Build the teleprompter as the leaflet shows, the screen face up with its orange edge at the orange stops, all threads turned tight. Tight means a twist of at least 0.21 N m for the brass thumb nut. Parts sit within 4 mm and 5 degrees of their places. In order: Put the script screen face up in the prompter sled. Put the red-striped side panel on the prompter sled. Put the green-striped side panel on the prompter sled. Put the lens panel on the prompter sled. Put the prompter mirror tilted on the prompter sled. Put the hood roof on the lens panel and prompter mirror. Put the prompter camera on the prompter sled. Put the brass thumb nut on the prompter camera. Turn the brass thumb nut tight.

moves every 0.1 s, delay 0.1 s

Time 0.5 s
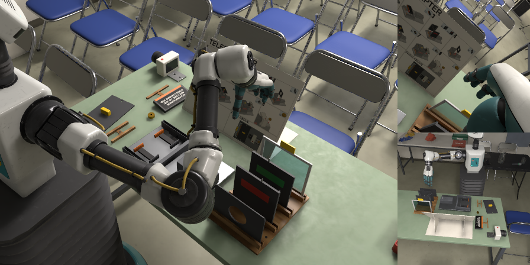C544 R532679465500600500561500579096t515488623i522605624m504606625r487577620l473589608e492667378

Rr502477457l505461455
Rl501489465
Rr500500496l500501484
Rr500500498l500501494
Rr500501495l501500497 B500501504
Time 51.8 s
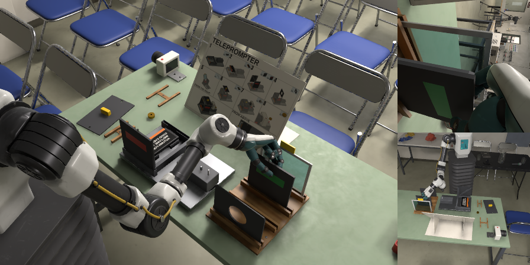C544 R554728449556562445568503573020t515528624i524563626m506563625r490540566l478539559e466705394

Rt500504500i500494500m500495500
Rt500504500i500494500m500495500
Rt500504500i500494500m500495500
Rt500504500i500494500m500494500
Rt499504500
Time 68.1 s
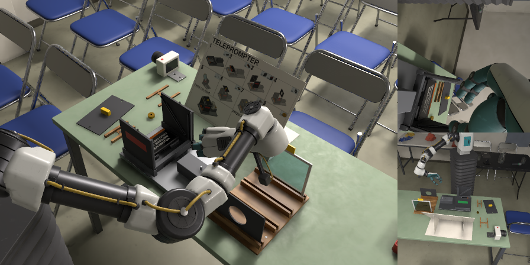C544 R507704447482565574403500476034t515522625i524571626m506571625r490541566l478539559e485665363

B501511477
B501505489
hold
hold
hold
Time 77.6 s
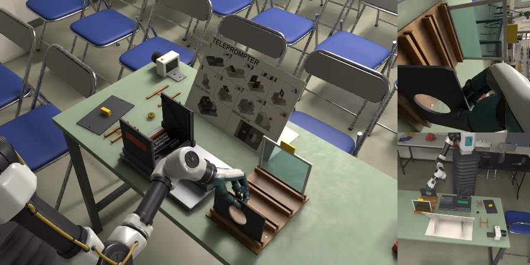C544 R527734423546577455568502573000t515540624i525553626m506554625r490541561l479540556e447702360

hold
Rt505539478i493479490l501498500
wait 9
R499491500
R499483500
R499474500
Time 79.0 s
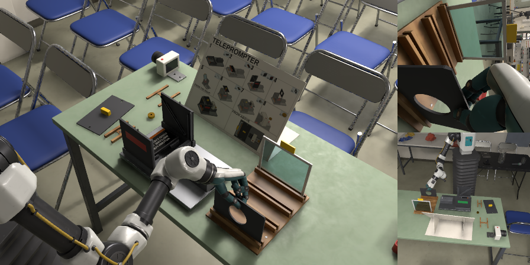C544 R527732423546577455568503573000t515540624i524553626m507554625r491541559l479538555e447702360

R499472501
R499475501
R499483501
R499491500
hold
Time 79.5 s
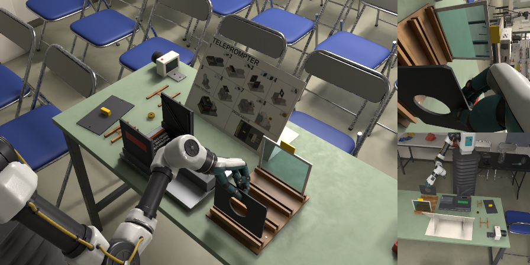C544 R527723423546576455568502573000t515540624i524553626m507554625r491541559l479538555e451699359

hold
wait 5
R495490504500497500500
R491481508500494500500
R486467514500490500500
R483458518501487500500
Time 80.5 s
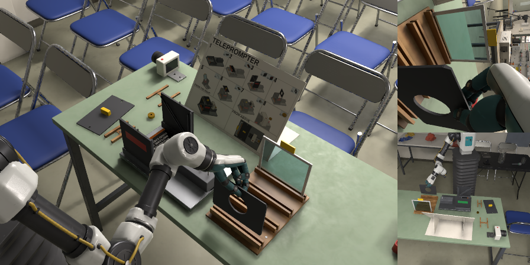C544 R526720424547577456566503575000t515540624i524553626m507554625r491541559l479538555e452698358

R481450522501485500500
R480449523501484501500
R480448524501484501500
R479448524501483501500
R478450525501482501500
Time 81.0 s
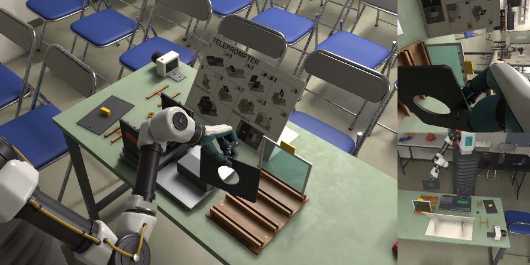C544 R519699434556577469546502589000t515540624i524553626m507554625r491541559l479538555e458694360

R477454526500481501500
R476462528501480500500
R475471529501480500500
R476481528501480501500
R476488528501480501500
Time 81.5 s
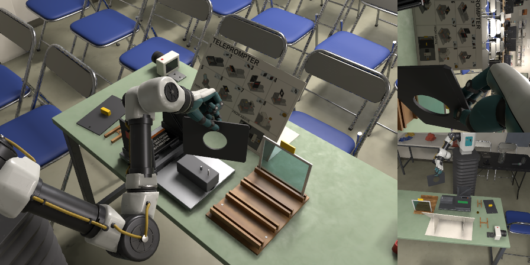C544 R509680447562578489517501599000t515540624i524553626m507554625r491541559l479538555e461691371

R476493528501480501500
R475497529501480501500
R476499528501480501500
R476501528502480500500
R476503528502479500500
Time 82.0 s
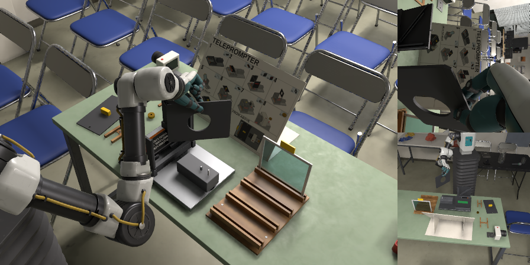C544 R498677462561579510484500599000t515540624i524553626m507554625r491541559l479538555e458693381

R476505528502479501500
R477506528501480501500
R477508528501480501500
R476508528501480501500
R476510527501480501500
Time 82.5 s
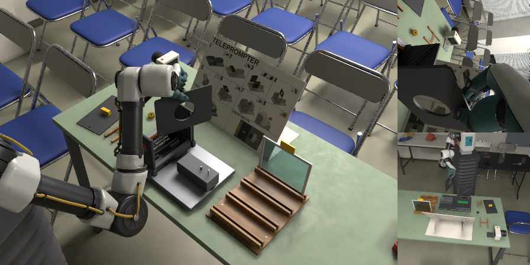C544 R487680476553579531453498588000t515540624i524553626m507554625r491541559l479538555e453695389

R478509525501481500500
R481508522501483500500
R486504516501488500500
R491501510501492501500
R494500504
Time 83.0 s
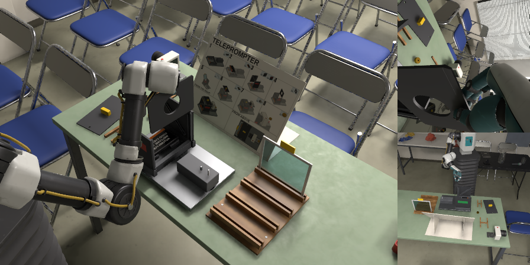C544 R478685488542579545430497571000t515540624i524553626m507554625r491541559l479538555e448695397

hold
hold
hold
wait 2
R499504498
R498509497501500500500
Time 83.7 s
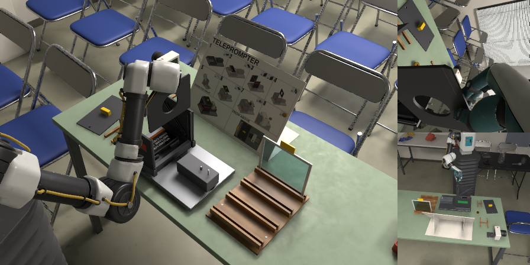C544 R477686489540579547427495569000t515540624i524553626m507554625r491541559l479538555e448695397

R498513497
R498513498
R498513499
R498513500
R498511500
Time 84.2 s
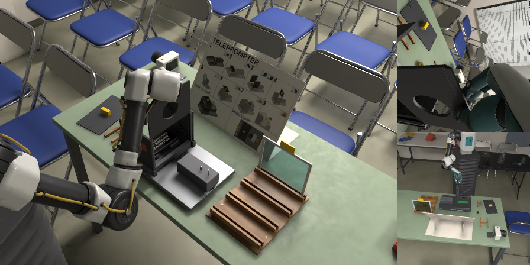C544 R477692489540578548427495568000t515540624i524553626m507554625r491541559l479538555e447698394

R499509499
hold
R499500499
hold
hold
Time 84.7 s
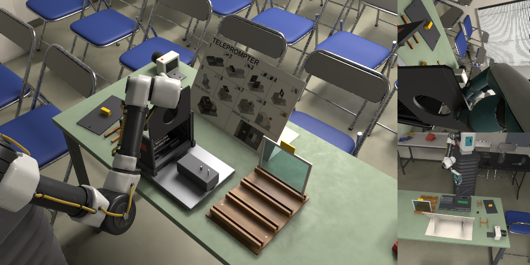C544 R477696489539578548427495568000t515540624i524553626m507554625r491541559l479538555e446699392

hold
hold
R498497499
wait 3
R498507499
R498518499
R498530499
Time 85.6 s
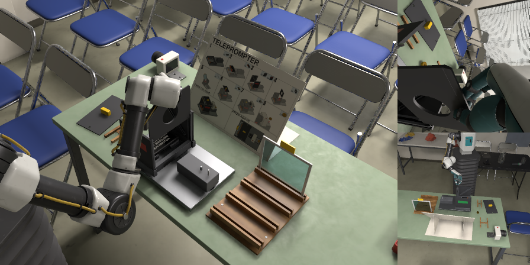C544 R477696489540578548427495568000t515540624i524553626m507554625r491541559l479538555e445699392

R499536499
R499540500
R498539500
R498534499
R498526499501499499500
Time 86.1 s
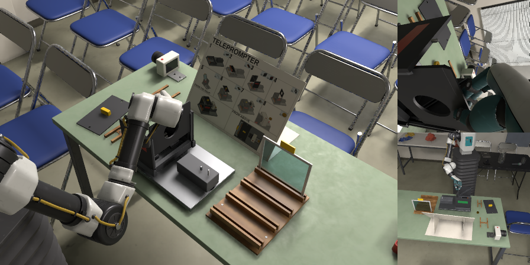C544 R477714489539579548427495568000t515540624i524553626m507554625r491541559l479538555e440704387

R499519499
R499512500
R499506500
R498501499
R498499499
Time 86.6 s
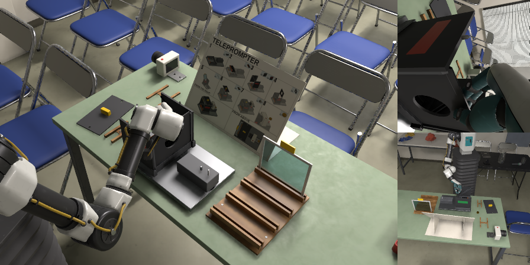C544 R477723489540578549427495568000t515540624i524553626m507554625r491541559l479538555e438705385

hold
hold
Rt498501498i501508501m502508499
Rt496485500i500508501
Rt497485499i499508501m503508499
Rt498482499i500508500m502508499
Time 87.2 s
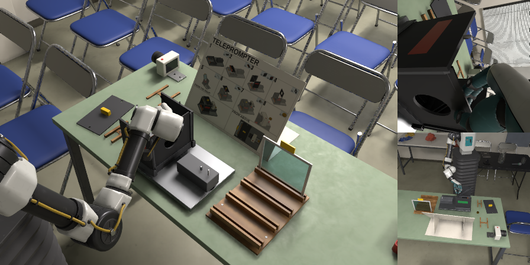C544 R477724489539578549427495568011t513534624i524560627m509560624r491541559l479538555e438705385

Rt498489500i499508500m498510501
Rt498496501i499508500m497507502
Rt499501501i498504499m496503502
Rt500503500m496500500
Rt500503500i498500499
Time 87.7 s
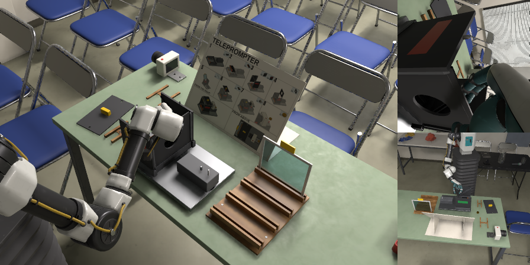C544 R477723489540578549427495568033t511522624i522569626m506570626r491541559l479538555e438705385

hold
Ri499501500
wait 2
R497489497t504500500i503499499m502500500r500500504l500500503
R495479495499501501500
R496468491499503503500t504500500i502500500
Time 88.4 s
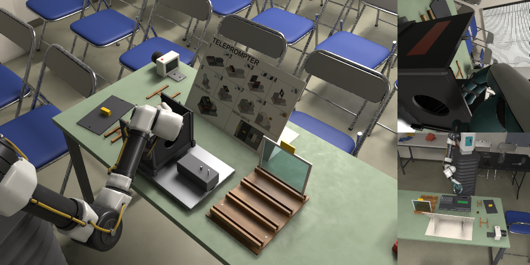C544 R476722488539578549427495568030t512525624i522569625m505570625r491540561l479538556e438705385

R500464490498505506500r499500502l500500501
R507470490496507510500r499500502l500501501
R513480493495509514500
R518491494494511516500r500500502l500501501
R519495494495512515500
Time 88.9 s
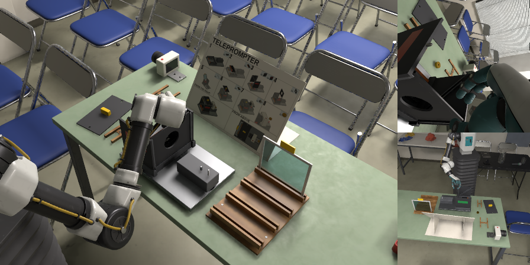C544 R479710484532586541436488576030t515525624i523570625m506570625r490540565l479539559e445702384

R517497495495511514500l500500501
R514497495496509512500
R509498496497506509500
R506498497498504505500
R502498499499502503500
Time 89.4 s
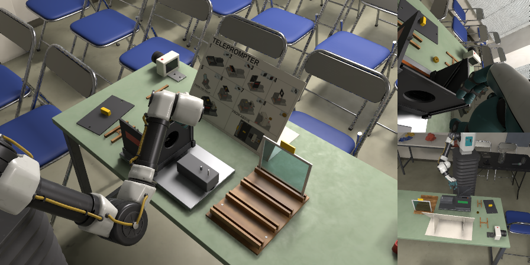C544 R486710481519593531451482585030t515525624i523570625m506570625r490540566l478539560e453696383

hold
hold
hold
hold
B504492500
B511479499
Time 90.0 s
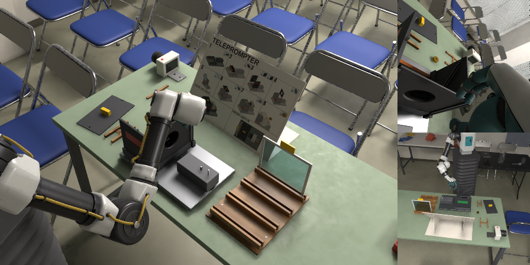C544 R486709481518594530452482586030t515525624i523570625m506570625r490540566l478539560e454696383

B519465499
B524456499
B527451499
B526451499
B523457499
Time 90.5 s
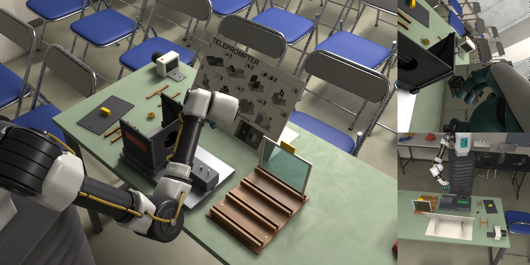C544 R510710483518594530452482586030t515525624i523570625m506570625r490540566l478539560e474695384

B517469499
B509483499
hold
hold
hold
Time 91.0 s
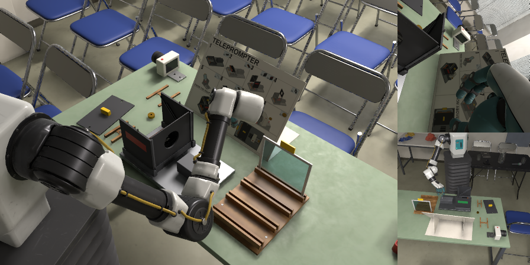C544 R522709483518594530452482586030t515525624i523570625m506570625r490540566l478539560e489696386

hold
hold
hold
hold
hold
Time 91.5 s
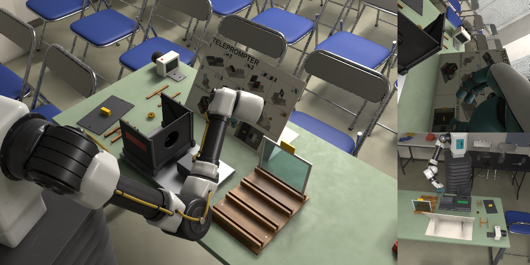C544 R523710483518594530452482586030t515525624i523570625m506570625r490540566l478539560e490695386

R498497499
R503497497500502502500
R509498495500505506500
R515497492500509510500
R519497490499512513500
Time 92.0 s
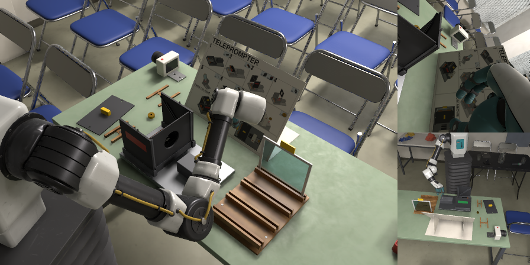C544 R524709482515595529457480588030t515525624i523570625m506570625r490540566l478539560e491695384

R521496489499513514500
R522496489499514515500
R522496489500514515500
R522496488500514515500
R522496488500513514500
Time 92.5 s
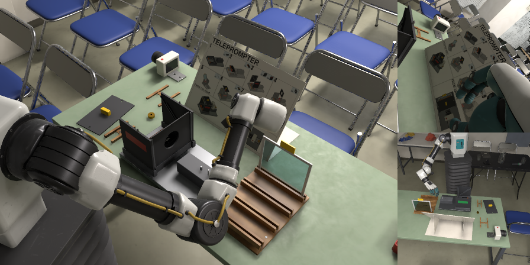C544 R534709477498596527482473595030t515525624i523570625m506570625r490540566l478539560e498689378

R522496488499513514500
R523497488499514515500
R522496488499514515500
R523496488499514515500
R522496488500514515500
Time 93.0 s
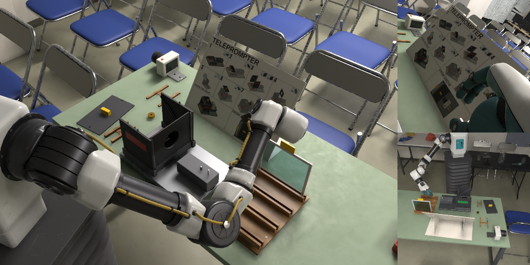C544 R545708471480594528511474596030t515525624i523570625m506570625r490540566l478539560e504683373

R522497488500514515500
R522497487499513514500
R522497488499513514500
R522497488499514515500
R522497488499514515500
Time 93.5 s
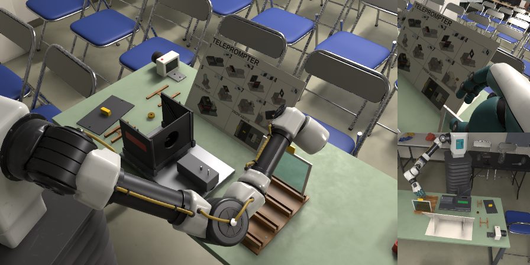C544 R556707466465587533537480591030t515525624i523570625m506570625r490540566l478539560e508677371

R522497487499514515500
R521497487499514514500
R521498487500514514500
R519497488500512513500
R517497490500511512500
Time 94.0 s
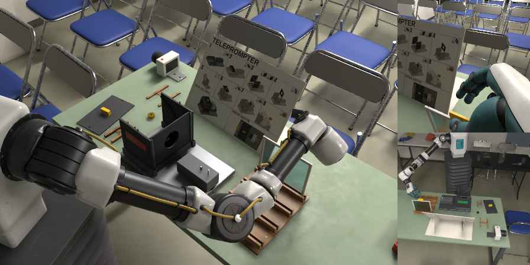C544 R566706460453577543560493579030t515525624i523570625m506570625r490540566l478539560e510673371

R512497493499508509500
R507498495499505506500
hold
hold
hold
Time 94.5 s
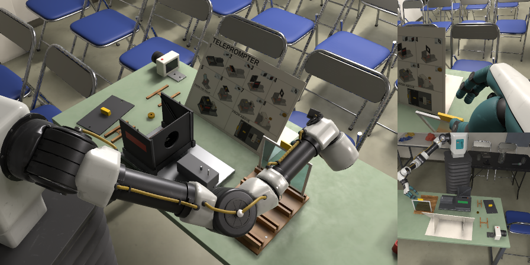C544 R571705458449572547568501573030t515525624i523570625m506570625r490540566l478539560e512671373

R495506501500501500500
R493515503
R490524506
R490526507501500499500
R490523507
R492517505
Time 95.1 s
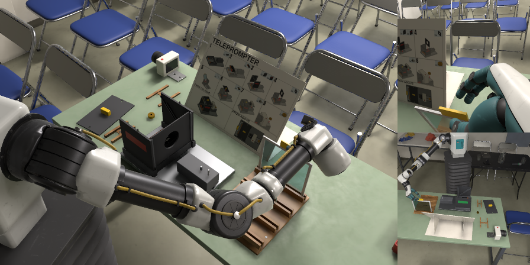C544 R568713460449572547569501573030t515525624i523570625m506570625r490540566l478539560e509675374

R495508503
R497502500
hold
R498498499
hold
Rt500504500i500495500m500496500
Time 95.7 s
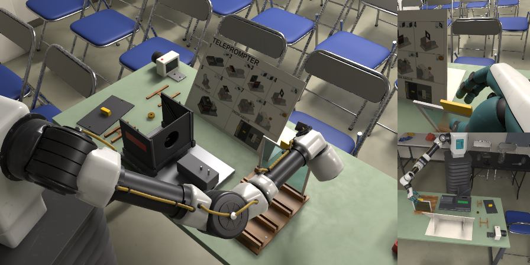C544 R567719461449572548569500573030t515525624i523570625m506570625r490540566l478539560e508677375

hold
Rt500504500i500494500m500496500
Rt500504500i500494500m500496500
Ri500494500m500496500
Rt500503500i500494500m500496500
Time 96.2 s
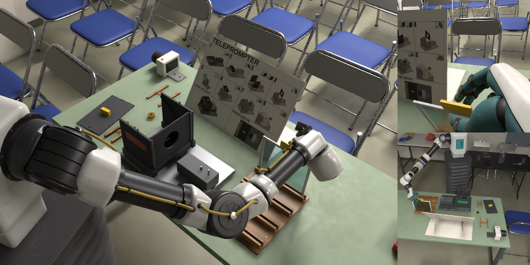C544 R567719461449572548569500573018t515530624i524562626m506564625r490540566l478539560e508677375

Rt500503500i500494500m500496500
Rt500504500i500494499m500496500
Rt500504500i500494499m500496500
Rt500504500i500495500m500496500
Rt500504500m500496500
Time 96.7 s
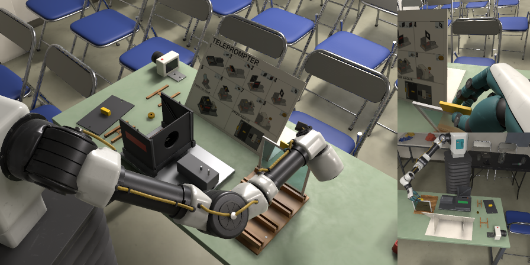C544 R567719461449572548569500573006t515535624i524553625m506558625r490540566l478539560e508677375

Rt500499500i500501500m500496500
Rm500496500
Rm500496500
Rt501517495i498491497m500495497r500500499l500500499
Rt503531487i496483494m499489493r500500497l501500497
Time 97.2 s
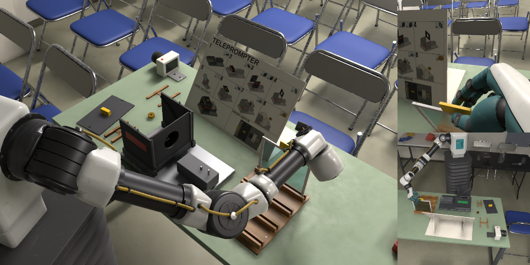C544 R567718461449572548569500573004t515534625i524553625m506552625r490540566l478539560e508677375

Rt505540479i494479490m499484489
Rt505537480r500500497l501501497
Rt505538479r500500497l501501497
Ri493480490
Rr500500497l500500498
hold
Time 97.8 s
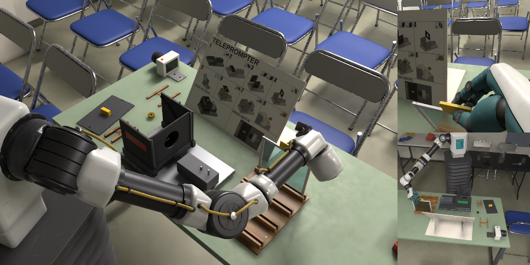C544 R567719461449572548569500573000t515538624i524551626m505552624r490540560l479540554e508677375

Ri493479489r500501497l500500498
Rl501498501
hold
Rr500500499
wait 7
R498488499
R498476500499500500500
R498460500498501499500
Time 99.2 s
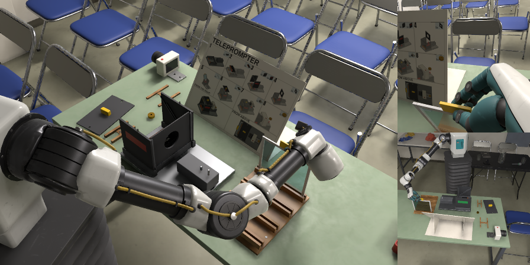C544 R567717461449572548569500573000t515538624i525551626m505552624r490541558l479538554e508677375

R496450499496502499500
R494442499493505499500
R492438500490507500500
R491436501488509499500
R491435501487509499500
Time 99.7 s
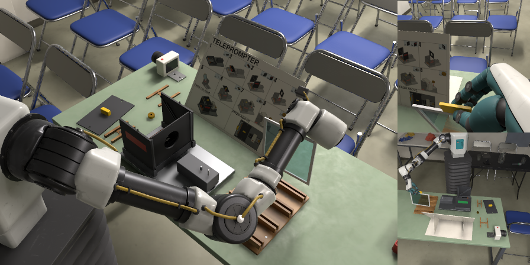C544 R565693461453577543574507567000t515538624i525551625m505552624r490541558l479538554e511671369

R491436501486509499500
R491437501487509500500
R491442501487511499500
R492450500487513498500
R494466498489516496500
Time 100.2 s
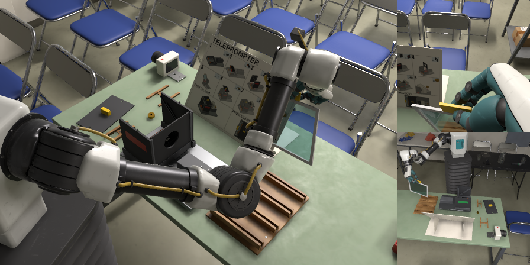C544 R562666461461586533584518551000t515538624i525550625m505552624r490541558l479538554e514666381

R496480497492518495500
R497492495495519493500
R498496495497519493500
R498498494498519493500
R498499494500519493500
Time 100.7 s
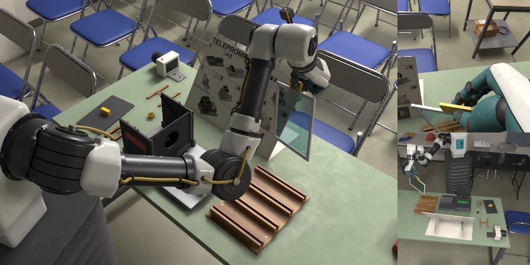C544 R562659460479592534597514521000t515538624i525550625m505552624r490541558l479538554e510667393

R497499493501519493500
R496498492503519492500
R495498490505519492500
R494498488507518493500
R493499486508518493500
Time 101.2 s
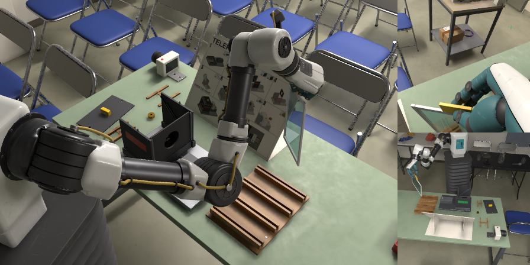C544 R562659456503591541600502490000t515538624i525550625m505552624r490541558l479538554e506674394

R493498485509517493500
R492499485509517493500
R492499486509517493500
R492499487509517493500
R492499487509517493500
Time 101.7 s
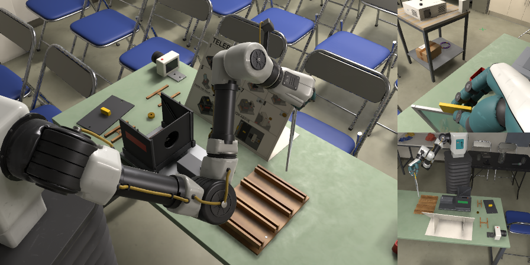C544 R561660450526583550592494462000t515538624i525550625m505552624r490541558l479538554e503682387

R492499486509517493500
R492499486510517493500
R492499488509516494500
R493499490508515494500
R494499493505511496500
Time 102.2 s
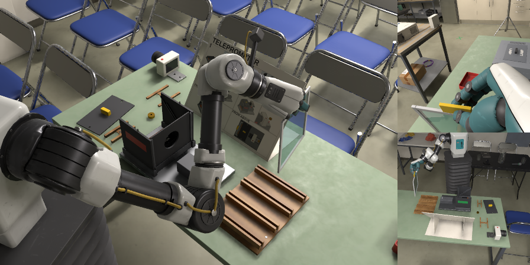C544 R558659444548570552578492438000t515538624i525550625m505552624r490541558l479538554e497689387

R496499495503507497500
hold
hold
hold
hold
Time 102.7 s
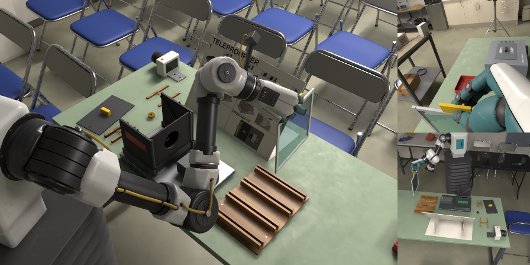C544 R558660442555567550572492431000t515538624i525550625m505552624r490541558l479538554e494691388

hold
B501504500
B502511500
B503521500
B504529500
